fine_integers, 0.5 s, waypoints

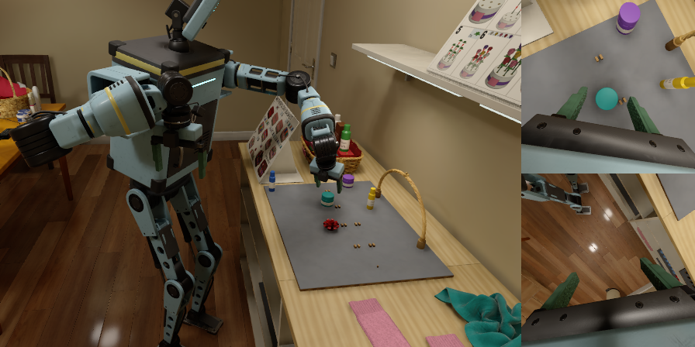R 297 -364 1140, 0 0 -100, 99 17 0, 110. L 546 178 905, 4 42 -91, 100 -9 0, 72. Base. Camera 866 -1081 1576, -39 81 -44, 90 44 3
29733,-36405,114000,-20276,-23987,-25,11000,54565,17759,90472,-20790,-18949,-4647,7237,0,0,0

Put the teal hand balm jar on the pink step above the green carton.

29726,-36403,114005,-20278,-23987,-24,11000,54767,17558,86673,-20779,-18963,-4642,5738,10,-14,-1
